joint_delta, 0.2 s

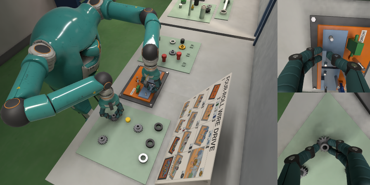R joints 91 85 -68 126 94 -83 17, 407 -260 27, 0 0 -100, 71 71 0, 19, tips 0 -18 146, 12 17 147, -12 17 147. L joints 110 27 -73 76 -90 91 -108, 517 -46 39, 1 1 -100, -100 0 -1, 8, tips 0 14 145, 12 -11 146, -12 -11 147. Torso joints 423. Base. Camera 768 -661 786, -31 57 -76, 91 41 -6

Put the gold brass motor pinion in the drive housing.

R500499500500500499500501t500500500i500501500m500502501 L511505507501509512501504t500501499i500498499m500498499 B500500500
